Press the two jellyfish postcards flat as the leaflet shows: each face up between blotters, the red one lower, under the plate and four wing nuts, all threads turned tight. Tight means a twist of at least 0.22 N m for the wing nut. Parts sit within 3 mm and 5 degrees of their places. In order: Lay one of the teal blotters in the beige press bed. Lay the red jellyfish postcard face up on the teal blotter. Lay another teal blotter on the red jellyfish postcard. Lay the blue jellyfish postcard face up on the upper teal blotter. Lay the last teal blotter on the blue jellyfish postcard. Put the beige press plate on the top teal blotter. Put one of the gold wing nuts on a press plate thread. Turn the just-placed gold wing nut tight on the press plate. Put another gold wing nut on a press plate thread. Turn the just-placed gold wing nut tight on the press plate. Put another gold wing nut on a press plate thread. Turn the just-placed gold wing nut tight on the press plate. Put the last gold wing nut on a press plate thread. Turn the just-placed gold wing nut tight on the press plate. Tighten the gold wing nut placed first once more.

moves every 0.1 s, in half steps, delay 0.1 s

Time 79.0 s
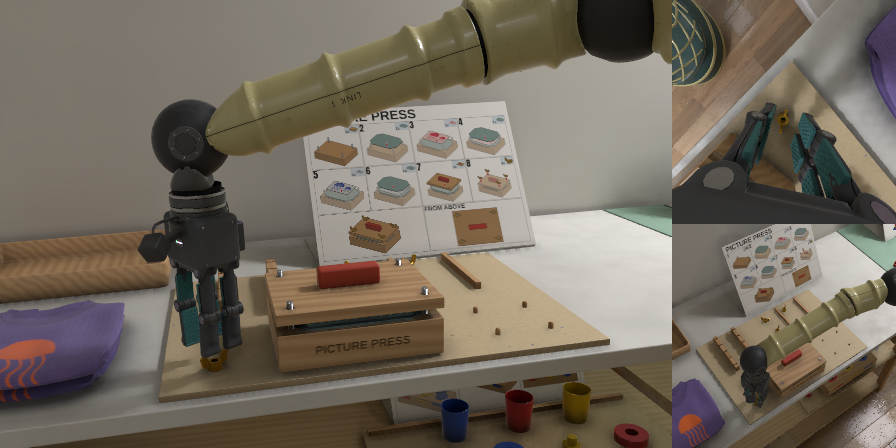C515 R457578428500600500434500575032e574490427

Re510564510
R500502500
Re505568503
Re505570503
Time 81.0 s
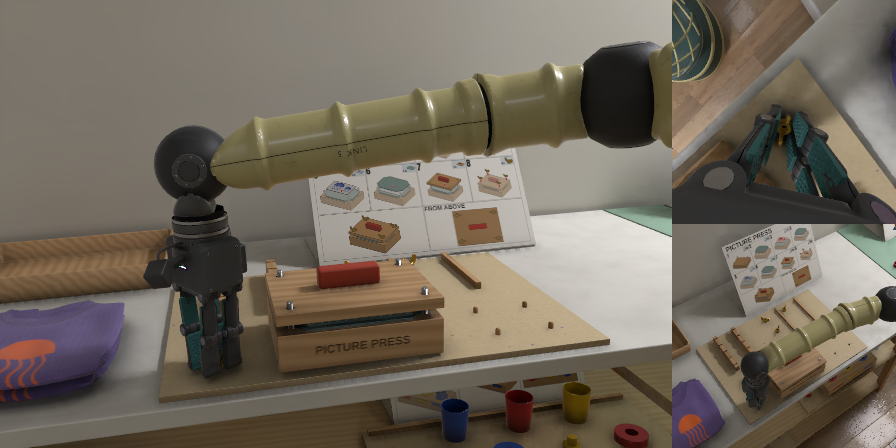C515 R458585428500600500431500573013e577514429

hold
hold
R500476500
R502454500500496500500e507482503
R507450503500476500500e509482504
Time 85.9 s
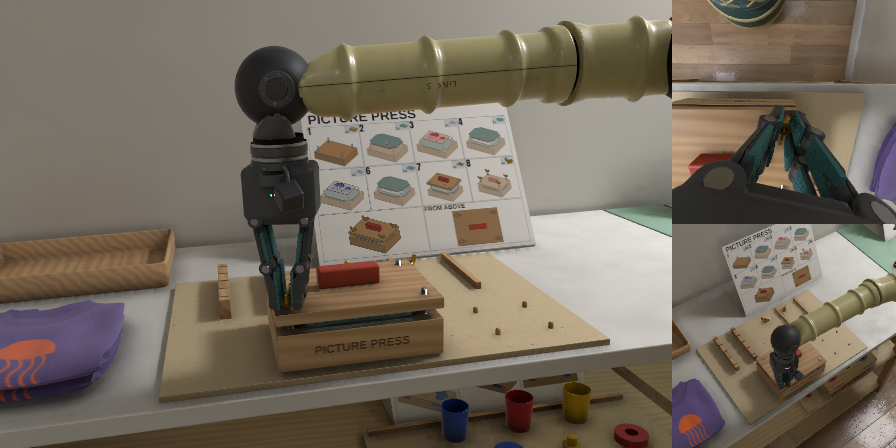C515 R482565428500600500402500520013e602504436

R498508500502604500500
R500508500502602500500
R500508500500604500500e500504500
R498508500500604500500e500506500
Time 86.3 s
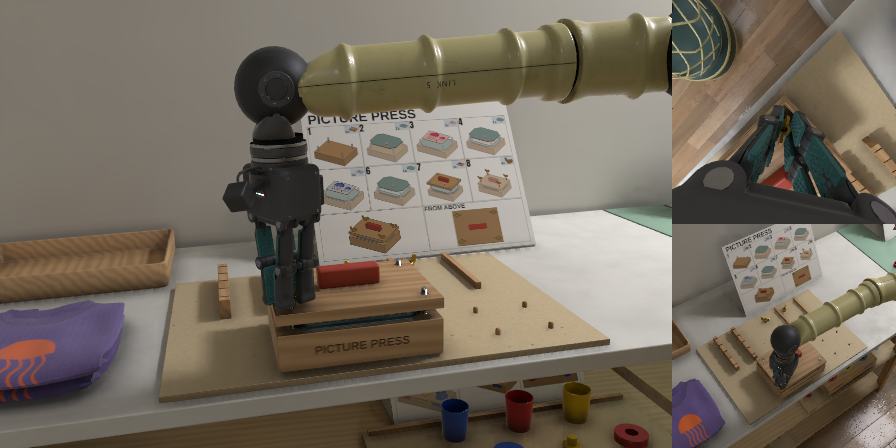C515 R482565428500600500444500583013e602503436

R498508500502602500500e500506500
R498508500502602498500e500506500
R498508500500602500500
R498504500500604500500
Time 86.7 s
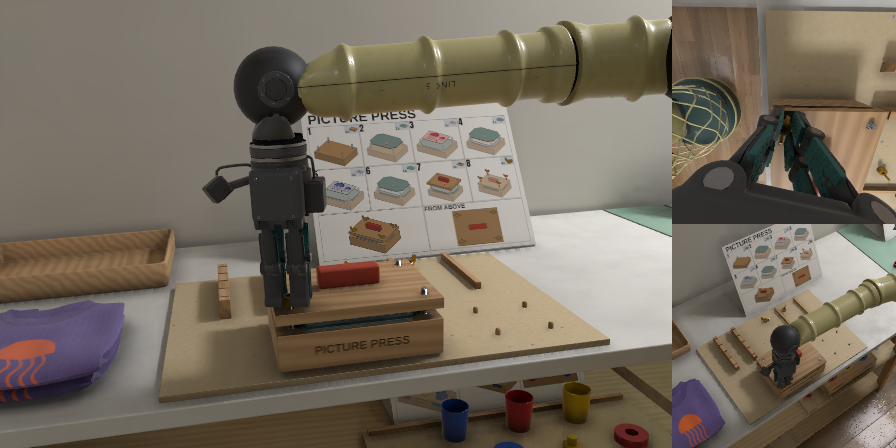C515 R482565428500600500519500598013e602504436

R498502500500602500500
R498498500502604500500e500500500
R498496500502604500500
R498494500500576500500
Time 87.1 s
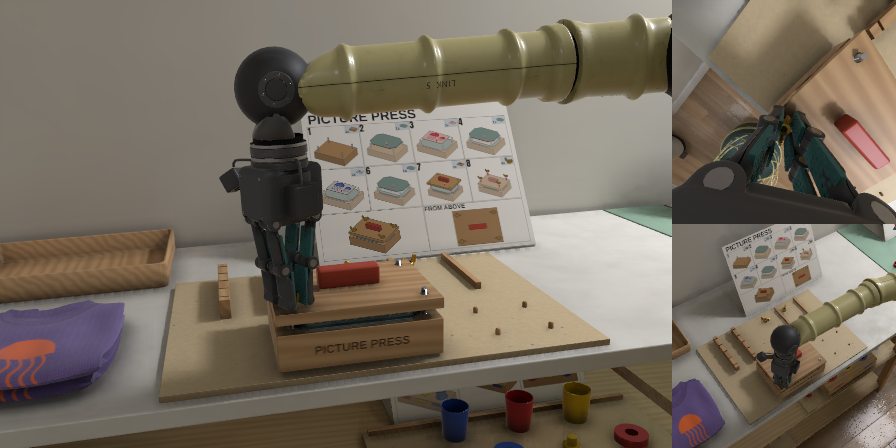C515 R482565428500600500583500556013e602503436

R498494500500534500500
hold
hold
R500500500
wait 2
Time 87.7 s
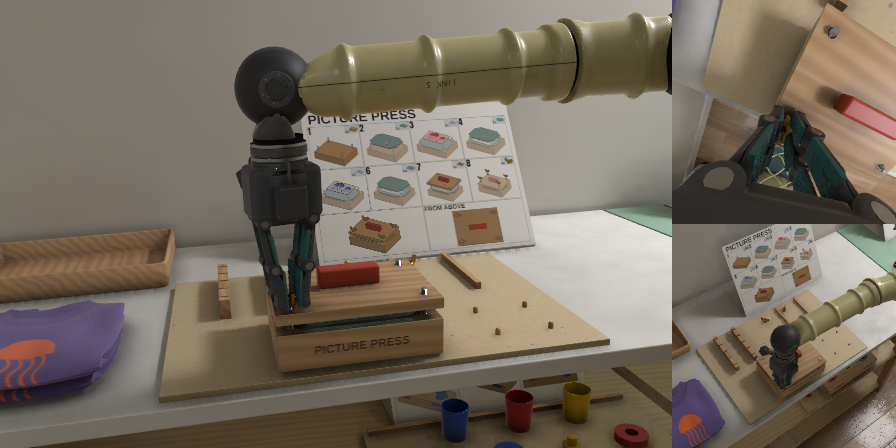C515 R482565428500600500594500534013e602503436

hold
R500496500500496500532
R500494500500486500500
R500496500500452500500
R500500498500416500500
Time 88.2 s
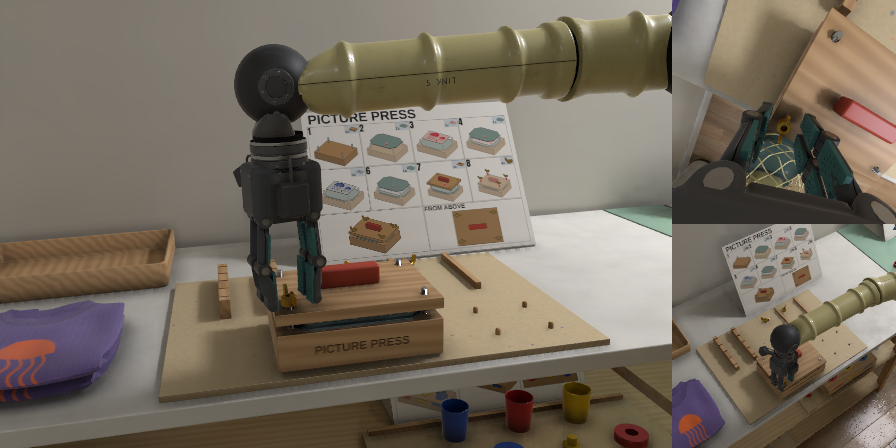C515 R482564428500600500590500544045e602503436

R498500498500400500500e500506500
R498500500500398500500
R500500500500400500500
R500500500500400500500e500502500
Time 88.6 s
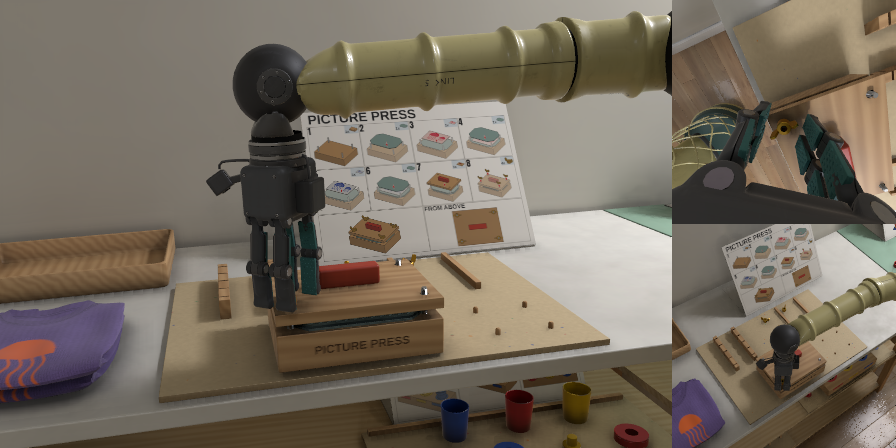C515 R481564428500600500536500593045e601503436

R500500500498400500500
R500500500498400500500
R500500500500400500500e500502500
R500500498500398500500
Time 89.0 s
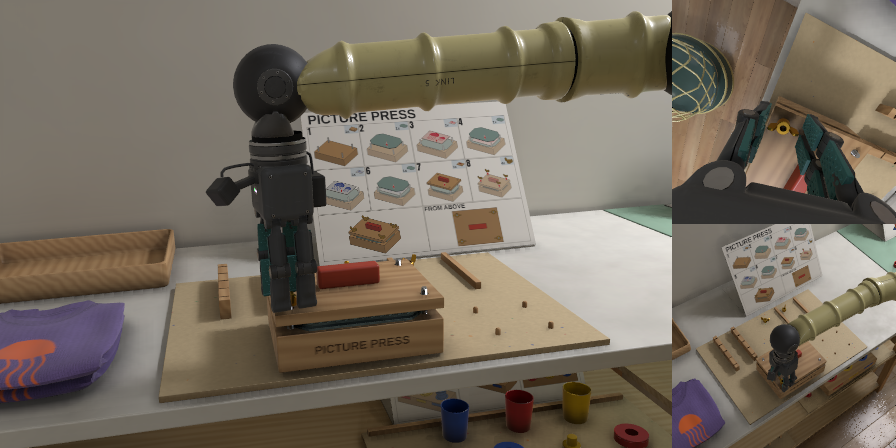C515 R481564428500600500460500592045e602503436

R500500498500398500500
R500500500500406500466e500502500
R500500500500436500500
R500500500498470500500
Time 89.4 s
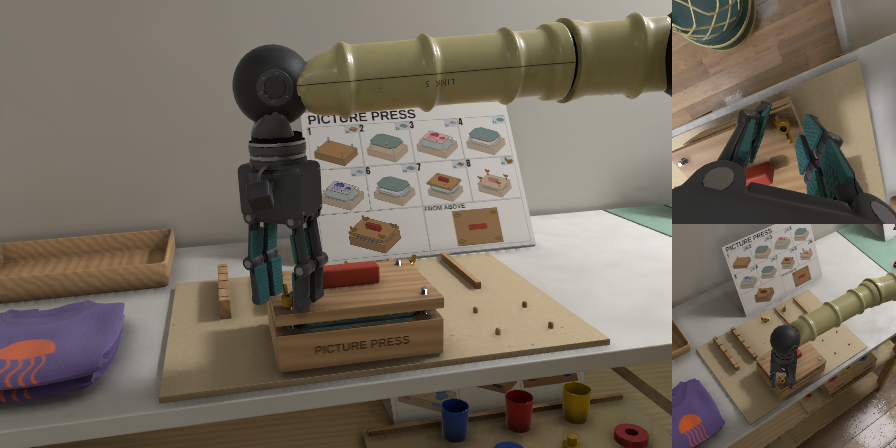C515 R481565428500600500409500542037e601503436

R500498500500496500500
R500500500500516500500
R500500500500552500500
R500500500500586500500
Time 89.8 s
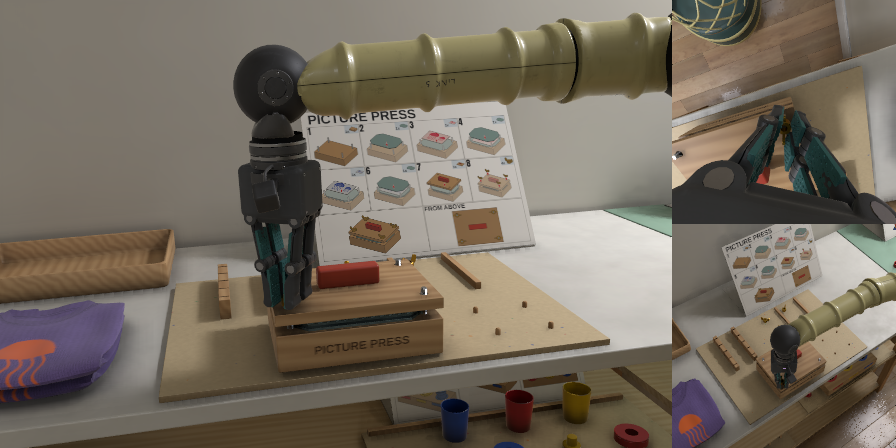C515 R481564428500600500411500545013e602503436

R500500500500600500500
R500500500500600500500
R500500500502600500500
R500500500502602500500e498516500
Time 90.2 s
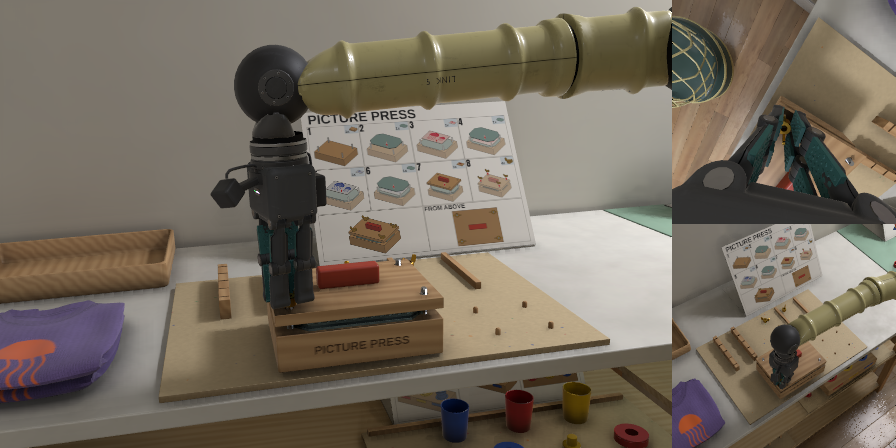C515 R481565428500600500466500594013e602501436

R500500500500602500500
R500500500500600500500
R500500500500602500500
R500500500500602500500e500500500
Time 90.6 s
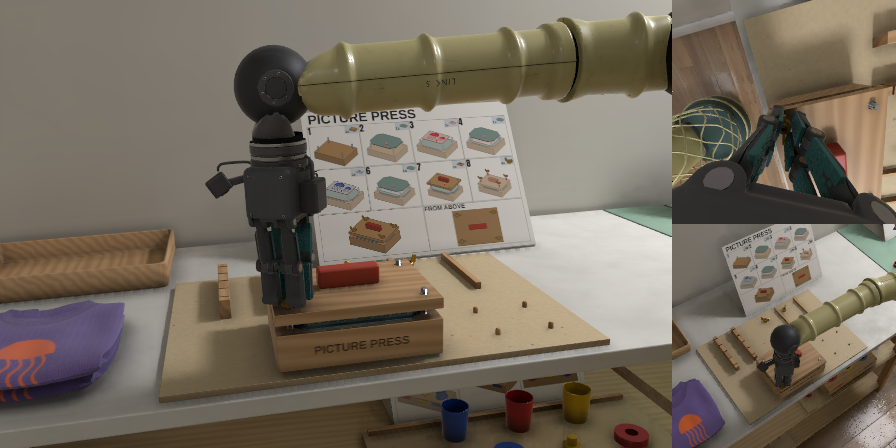C515 R481565428500600500542500591013e602503436

R500500500502600500500
R500500500502600498500e500504500
R500500500500602500500
R500500500500590500500
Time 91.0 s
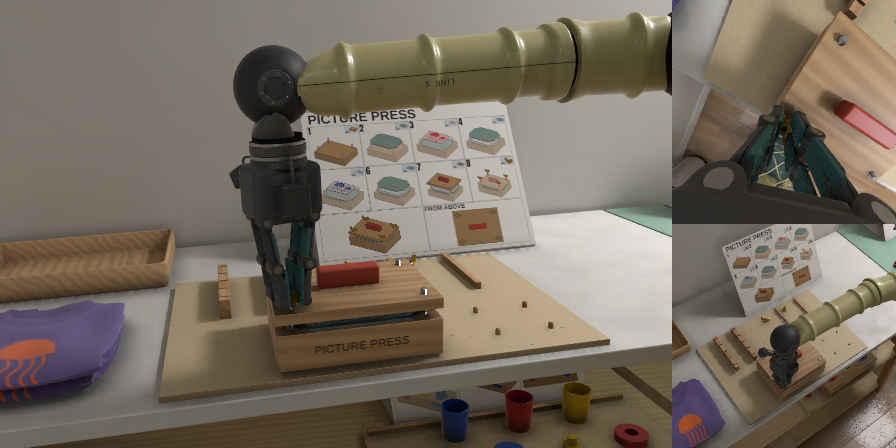C515 R481565428500600500593500536013e602503436

R500500500500550500500
hold
hold
R500500500500496500532
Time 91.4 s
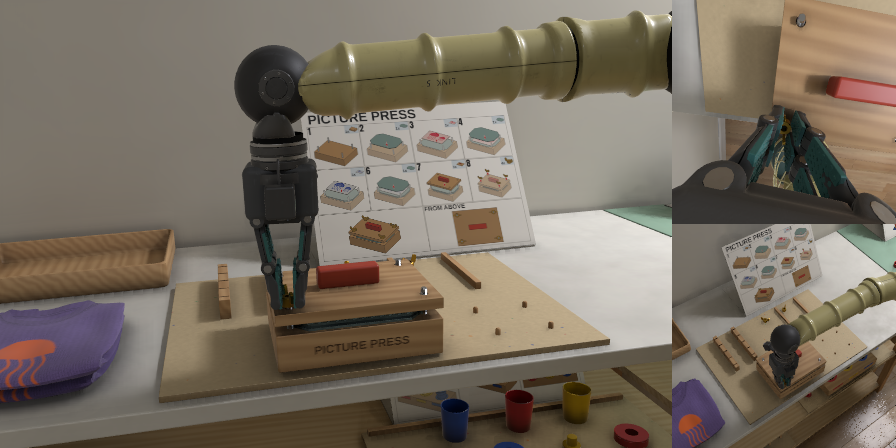C515 R481565428500600500600500504013e602503436

R500500500500486500500
R500500500500454500500
R500498498500420500500
R500498498500404500500e500504500
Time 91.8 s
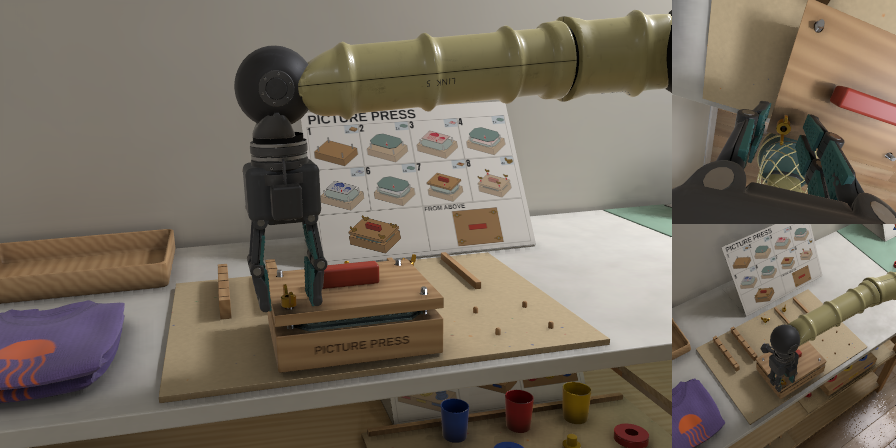C515 R482565428500600500596500529045e602502436

R500500500500400500500
R500500500500402500500
R500500500500402500500
R500500498500400500500e500502500
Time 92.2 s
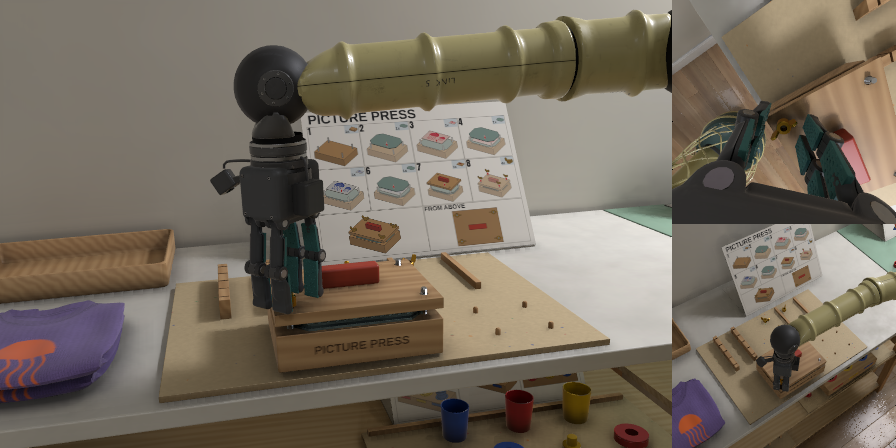C515 R481565428500600500549500587045e602502436

R500500500498402500500
R500500500498402500500
R500498500500402500500e500502500
R500498498500402500500
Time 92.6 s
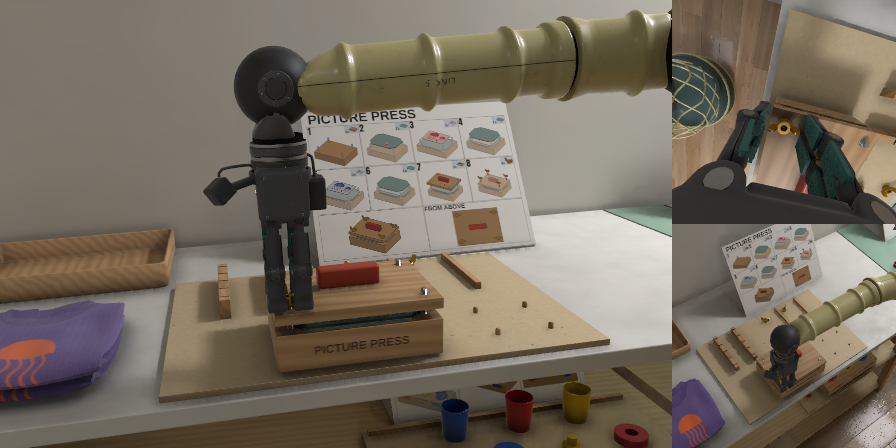C515 R482565428500600500475500597045e602502436

R500500500500402500500
R500500500500402500500e498506500
R500500500498412500466
R500500500498444500500
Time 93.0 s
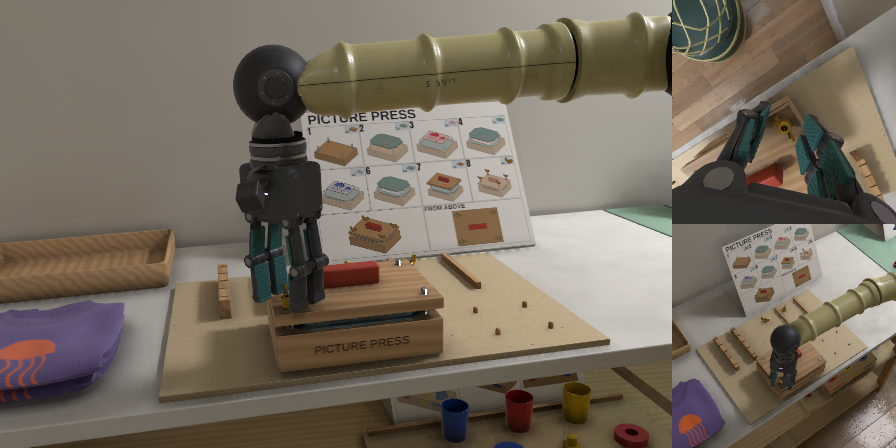C515 R481564428500600500416500555045e602503436

R500502500500478500500
R500500500500500500500
R500500500500522500500
R500500500502558500500
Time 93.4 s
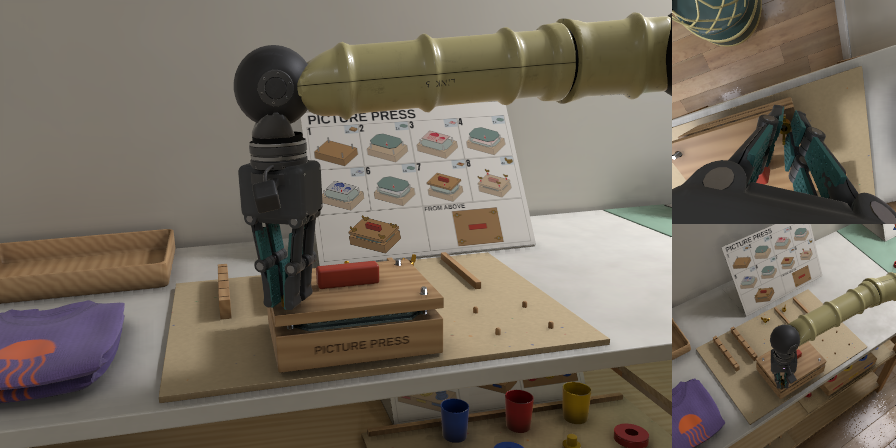C515 R481565428500600500409500542013e602503436

R500500500502588500500e500500500
R500500500500600500500
R500500500500602500500
R500500500502602500500e500500500
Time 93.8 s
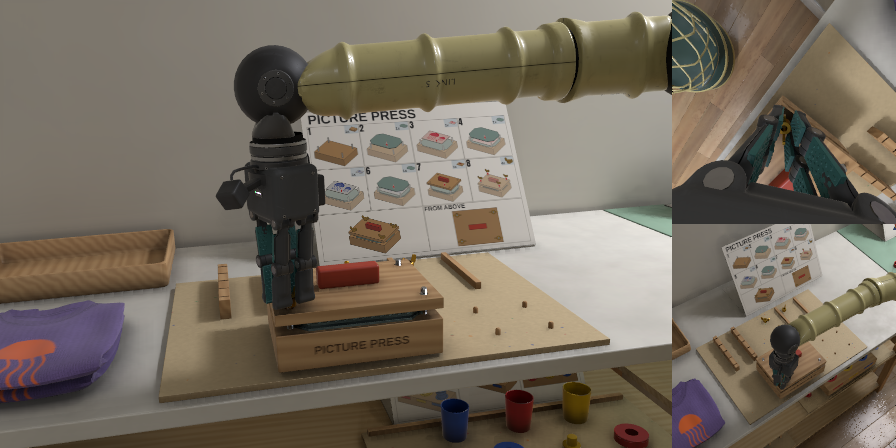C515 R481565428500600500455500589013e602503436

R500500500502602500500
R500500500500602500500
R500500500500602500500e500498500
R500500500500602500500
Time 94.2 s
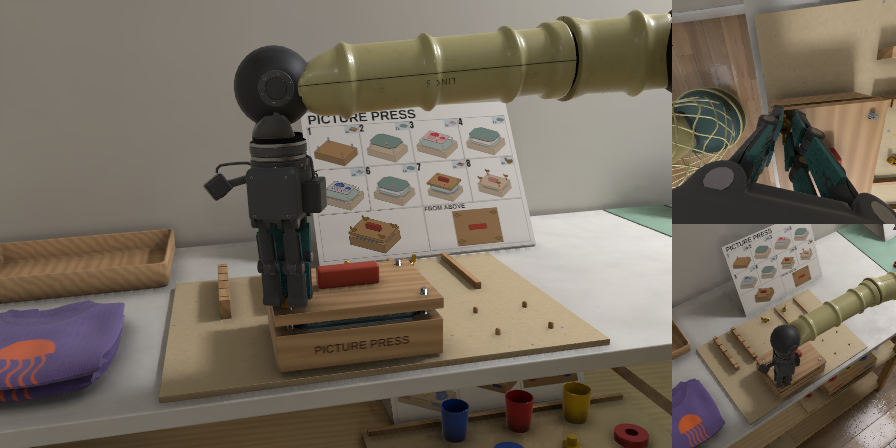C515 R481565428500600500530500595013e602502436

R500500500502602500500e500502500
R500500500502600498500
R500500500500600500500
R500500500500602500500e498504500
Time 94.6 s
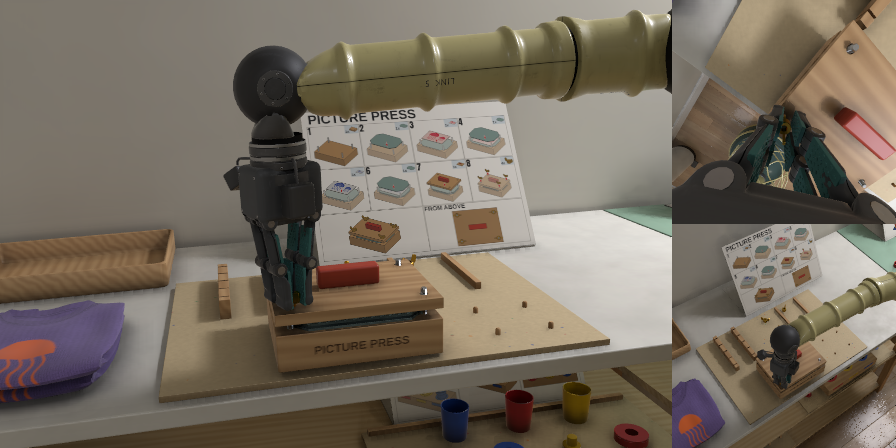C515 R481565428500600500589500546013e601502436

R500500500500582500500
R500500500502540500500
hold
hold
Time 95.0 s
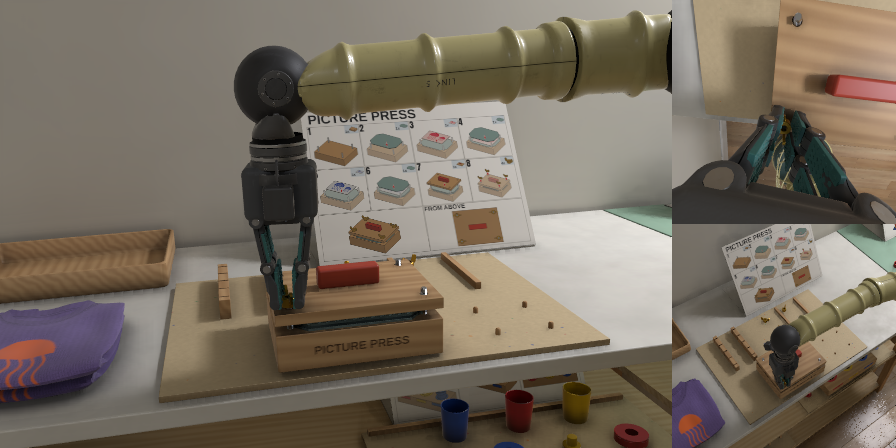C515 R481565428500600500600500501013e602502436

R500500500500496500532
R500500500500486500500
R500500500500452500500
R500500498498418500500
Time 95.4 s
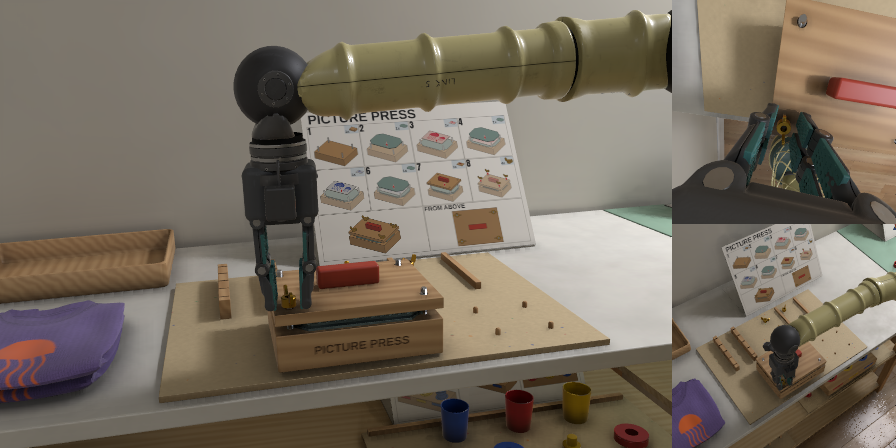C515 R481565428500600500599500511039e602502436

R500498498498406500500e500504500
R500498500500404500500
R500500500500402500500
R500500500500402500500e500502500
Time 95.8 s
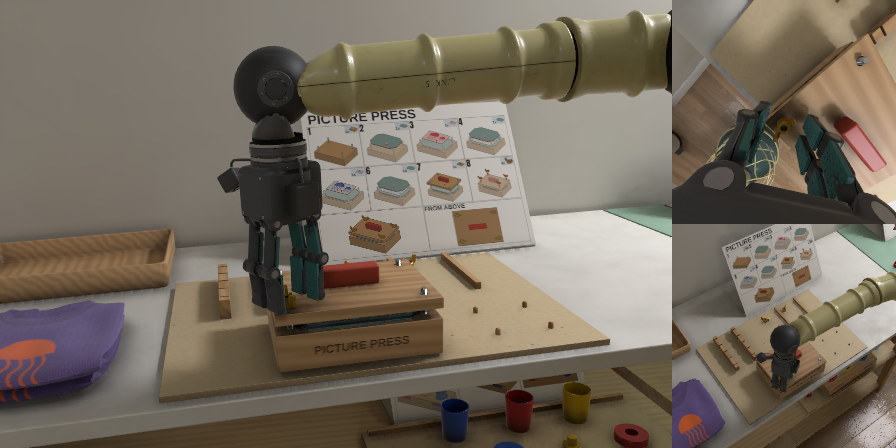C515 R482565428500600500567500574045e602502436

R500500500500402500500
R500500500500402500500
R500498500498402500500e498506500
R500498498498400500500
